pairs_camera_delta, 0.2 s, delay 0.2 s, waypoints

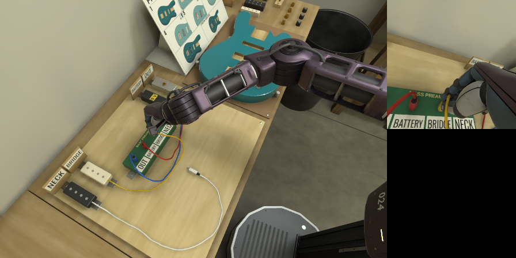R -124 -2 680, -21 62 76, -60 -69 40, 0, tips 12 31 105, 20 41 105, 4 45 105, -8 34 50, -18 34 45. Base. Camera 656, 1 -51 -86

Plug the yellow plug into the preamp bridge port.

position x=+0 y=+5 z=+9 rotation rx=-0.6 ry=+0.0 rz=+0.0 thumb thumb_x=+3 thumb_y=+14 thumb_z=-5 index index_x=-2 index_y=-6 index_z=-2 middle middle_x=+0 middle_y=-5 middle_z=-2 ring ring_x=+0 ring_y=+1 ring_z=-2 little little_x=+0 little_y=+1 little_z=-2 | base forward=+0 left=+0 turn_left=+0.0
